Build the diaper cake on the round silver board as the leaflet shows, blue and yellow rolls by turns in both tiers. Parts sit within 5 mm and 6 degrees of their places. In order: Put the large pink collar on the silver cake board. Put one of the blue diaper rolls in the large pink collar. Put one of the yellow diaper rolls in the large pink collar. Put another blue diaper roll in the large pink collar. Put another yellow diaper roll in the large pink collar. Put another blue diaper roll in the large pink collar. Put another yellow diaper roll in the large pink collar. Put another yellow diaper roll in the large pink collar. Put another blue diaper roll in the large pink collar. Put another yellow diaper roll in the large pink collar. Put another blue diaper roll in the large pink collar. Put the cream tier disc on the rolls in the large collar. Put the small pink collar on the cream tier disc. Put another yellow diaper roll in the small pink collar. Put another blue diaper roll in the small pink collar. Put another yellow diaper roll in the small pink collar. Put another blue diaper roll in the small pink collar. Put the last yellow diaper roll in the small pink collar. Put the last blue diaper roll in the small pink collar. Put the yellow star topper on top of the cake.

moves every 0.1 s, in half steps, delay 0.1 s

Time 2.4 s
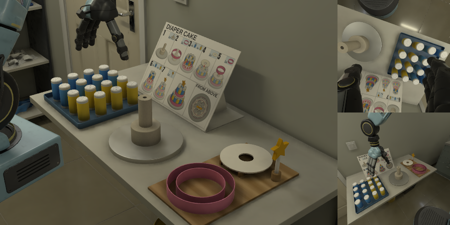C528 R446642626500600500422500562152t500408676i530590678m500590678r470590678e435507531

hold
B505500502
B518500508
B533500514
B540501517
B537501517
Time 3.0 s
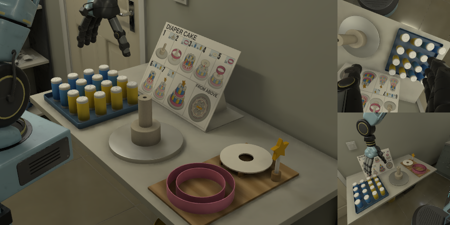C528 R447642635500600500420500560152t500408676i530590678m500590678r470590678e438507538

B526500511
hold
hold
hold
hold
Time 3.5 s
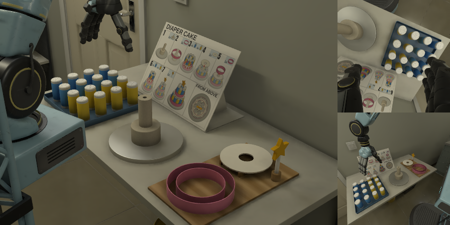C528 R447642643500600500418500558152t500408676i530590678m500590678r470590678e442508549

hold
hold
hold
Ri500504499r500504499
Ri500514494r500514494
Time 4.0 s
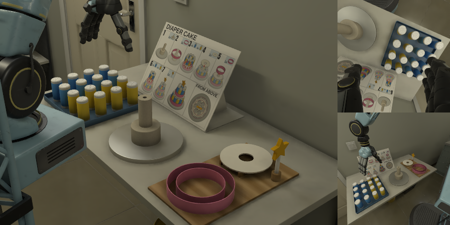C528 R447642644500600500418500558152t500408676i530591678m500590678r470591678e442507548

Ri500522488r500522488
Ri500520488r500520488
Ri500516489r500516489
Ri500514489r500514489
Ri500510492r500510492
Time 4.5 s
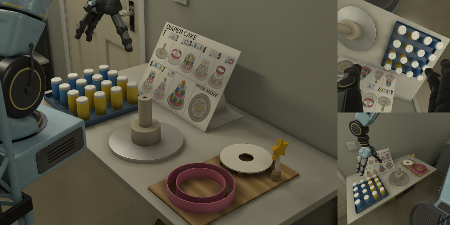C528 R447642644500600500418500558152t500407676i530616664m500590678r470616664e442507548

hold
R501500498t500501500
R510498487500504500500t500504500m500496500
R523496470498508499500t500507500m500493500
R538494450498512499500t500510500m500490500
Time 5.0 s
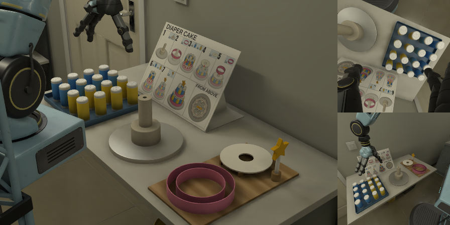C528 R449642642500600500420500560152t500410676i530625657m500587678r470625657e442507548

R547494435499516497500t500510500m500490500
R558494425498520496500t500509499m500490499
R562494418497522498500t500508499m500490499
R564496415497522498500t500506500m500490500
R565500413495522497500t500506500m500490500
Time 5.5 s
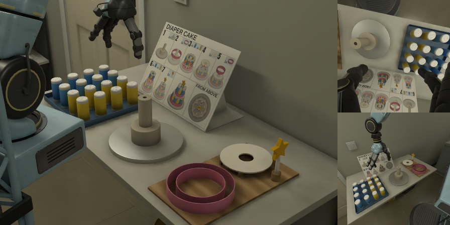C528 R465641620502600498433503574121t500425676i530624657m500569678r470624657e442499533

R564504415495522497500t500507500m500489500
R566506416495522497500t500508500m500488500
R564510415495522497500t500508500m500488500
R563514417497522498500t500508500m500489500
R563520417497522498500t500509500m500489500
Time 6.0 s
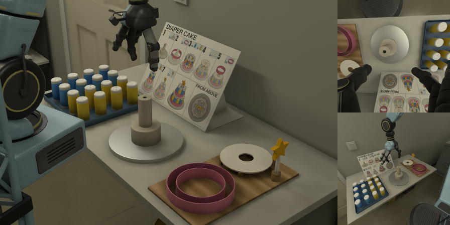C528 R481642599504600494448507585097t500434676i530624657m500554678r470624657e443496525

R565524418495522497500t500509499m500489500
R562528418495522497500t500509499m500488500
R559534419495522497500t500509500m500488500
R560542422495522497500t500510500m500488500
R558548425494522499500t500510500m500488500
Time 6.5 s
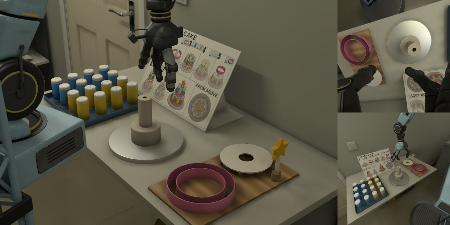C528 R499652574504599490469511594065t500447676i530624657m500535678r470624657e449497521

R557554427494522499500t500511500m500488500
R554554428497522498500t500512500m500488500
R554556428497522498500t500512500m500495500
R553558429495522497500t500512500m500495500
R549564436495522497500t500512500m500496500
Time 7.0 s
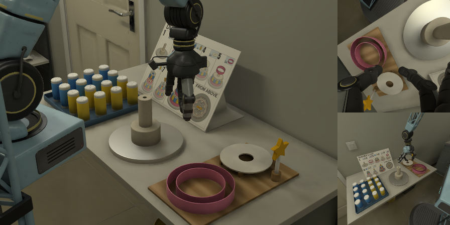C528 R514668554501599485490515598035t500463676i530624657m500522678r470624657e462503524

R542572446497520498500t500512500
R531574461497514498500t500512500
R519570477498508499500t500503499m500494498
R507558488t500501500m500499500
R503544495t500502500m500501500
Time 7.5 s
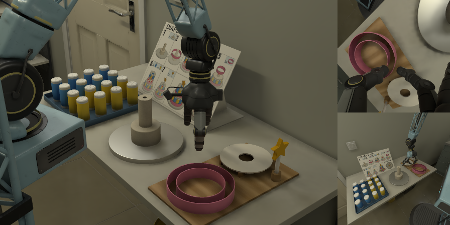C528 R521686544499598483502517598018t500475675i530624657m500516677r470624657e477515531

R501526498t500504500
Rt500504500
Rt500505498i500499501m500491497r500499501
Rt500499500i500499500m500501500r500499500
Rt500500501i500500499m500501500r500500499
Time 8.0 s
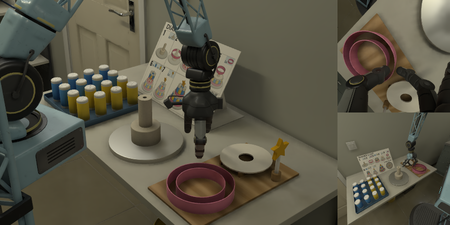C528 R521690544500599483502517599011t500479675i530623658m500514676r470623658e478517532

R499514502t500500501i500502498m500504502r500502498
R501532503498500499500i500503497m500502501r500503497
R501540503i500503497r500503497
R499536502t500501500i500505496r500505496
R500522496i500503497r500503497
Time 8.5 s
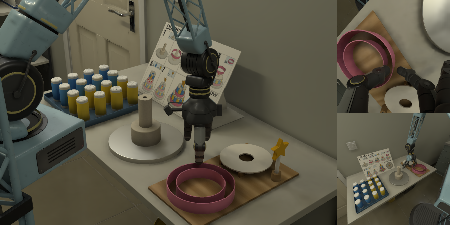C528 R521696545500598482502518598015t500479676i530620661m500518678r470620661e481521536

R500514493
R500510493i500505496r500505496
R499514494i500503497r500503497
R500516500
R501516503i500505496r500505496
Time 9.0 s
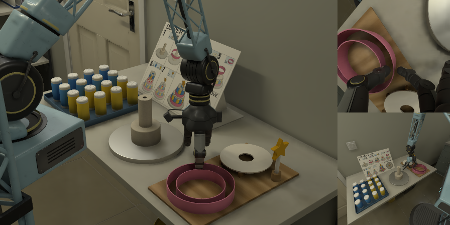C528 R521701544500598482502518598015t500480676i530620662m500518678r470620662e484525539

R499510502i500505496r500505496
R500504500
Ri500503497r500503497
R500500500
Rt500503500m500497500
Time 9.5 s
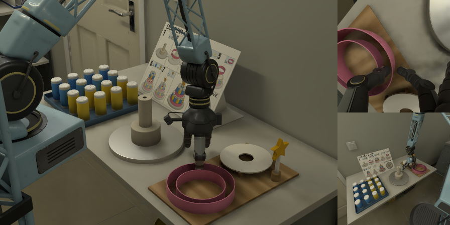C528 R521703544500598482502518598015t500480676i530624657m500518678r470624657e485526539

Rt500507500m500485494
Rt500507500
Rm500486493
Rt500504500m500486493
Rt500506500m500486493
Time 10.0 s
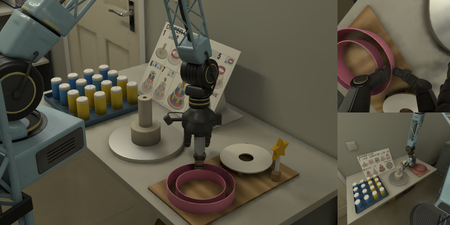C528 R521703544500598482502518598000t500484677i530625657m500506673r470625657e485526539

Rt500509498
Rt500513496
Rt500516494
Rt500517492
Rt500518490
hold
Rt500501499
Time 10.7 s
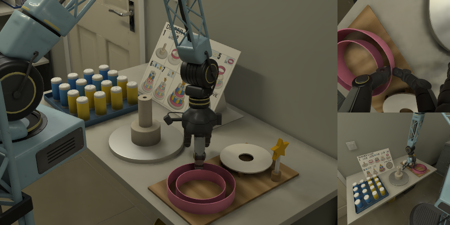C528 R521703544500598482502518598000t500487676i530625657m500506673r470625657e485526539

Rt500501499
R500492500t500502498
R500480500t500507496
R500468500t500512495
R498458499t500516493
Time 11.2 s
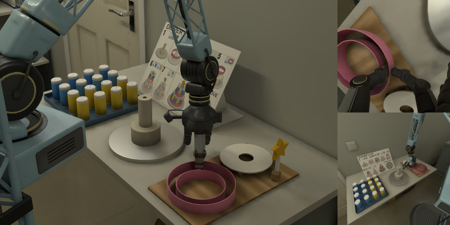C528 R521700544500598482502518598000t500483677i530625657m500502672r470625657e484524538

R498450499t500519492
R499444502
R501446503t500503500
R500450500t500504499
R500466500t500507499
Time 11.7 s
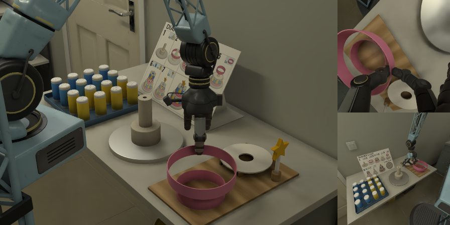C528 R521685544500598482502518598000t500483677i530625657m500503672r470625657e475513530

R500486500t500511496
Rt500515494
Rt500518492
Rt500520491
R494490510
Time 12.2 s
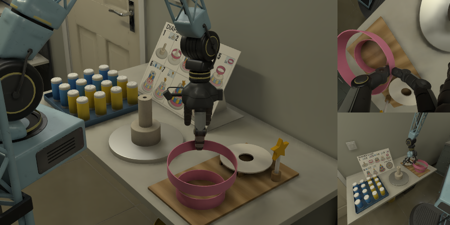C528 R521683544500598482502518598000t500485677i530625657m500504672r470625657e474512529

R486476527499502502500
R477462545497504501500t500502498
R469454558496504500500
R462448568496504500500t500504497
R458446575496504500500t500509495
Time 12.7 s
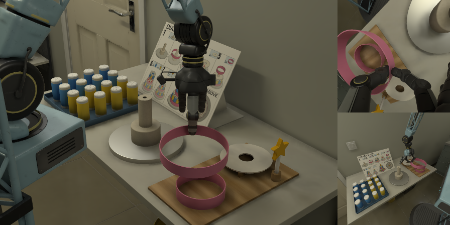C528 R515672557500598480505520598000t500483677i530625657m500502672r470625657e464508532

R455448580494506501500t500513494
R453454584494506501500t500517492
R453462588494504501500
R452468590494504501500
R451476592494506501500
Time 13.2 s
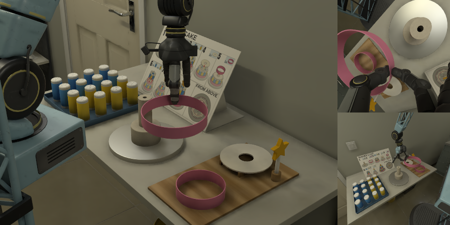C528 R502660580499597475509525596000t500484676i530625657m500503672r470625657e454506539

R450482593494506501500
R449490593494504501500
R452496590497504501500
R455502580497504501500
R461504570497504501500
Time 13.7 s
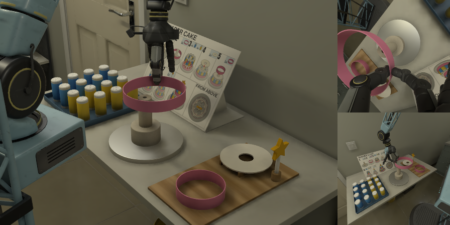C528 R489657604497596471514529595000t500484676i530625657m500504672r470625657e449512551

R471506555497502501500
R479506541499502502500
R488504523
hold
hold
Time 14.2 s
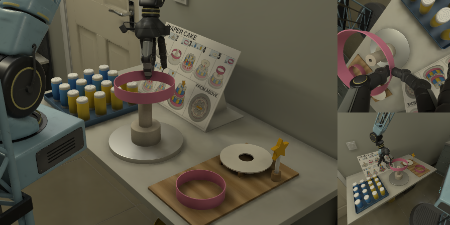C528 R484659614496595469515531594000t500484676i530625657m500504672r470625657e448516557

hold
hold
R498522499501500498500
R497548498503500499500
R499570497504500500500
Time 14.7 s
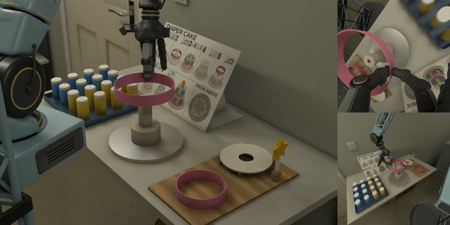C528 R483662614496595470515530594000t500484676i530625657m500504672r470625657e448517558

R502582497506500499500
R499592497506500499500
R498594499506500499500
R501586498
R501574498
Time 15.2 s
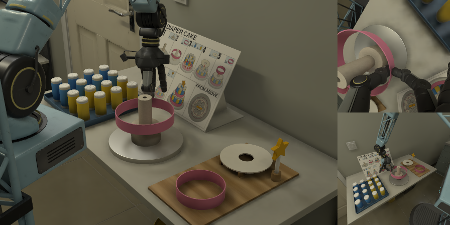C528 R483686613496596474516527595000t500484676i530625657m500504672r470625657e453527567

R500556500
R500542500
R501534498
R500528500
R500516500
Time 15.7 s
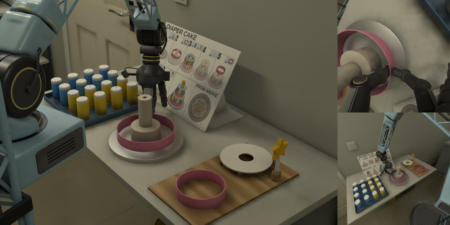C528 R484700613496597474516526595000t500484676i530625657m500504672r470625657e457536573

hold
hold
hold
Rt500494500m500511505
Rt500491500m500514506
Rt500488500m500515506
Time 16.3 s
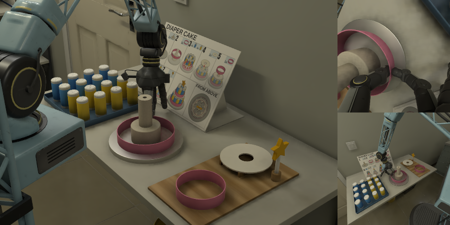C528 R483701613496597474516526595000t500484676i530625657m500504672r470625657e457537574

Rt500494500m500510504
Rt500501500m500501501
Rt500504500m500497500
Rt500504500
Rm500497500
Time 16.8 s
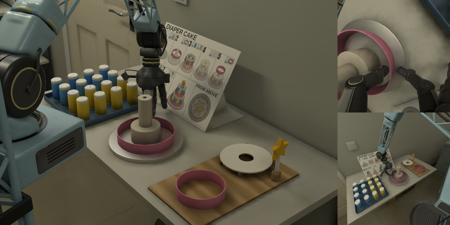C528 R483701613496597474516526595016t500478676i530625657m500517678r470625657e457537574

hold
Rm500499500
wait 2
R500488500t500499500m500505500
R499474502t500495500m500509500
R500460504t500492500m500511500
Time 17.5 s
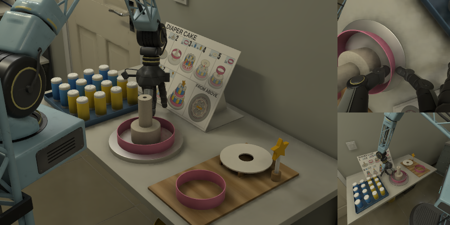C528 R484699613496597474516526595015t500479676i530625657m500517678r470625657e457537574

R500454507t500489500m500512500
R503448518t500488500m500512500
R499446528500500500500t500488500m500512500
R484446549504500500500t500488500m500512500
R466452563508500498500t500488500m500511500
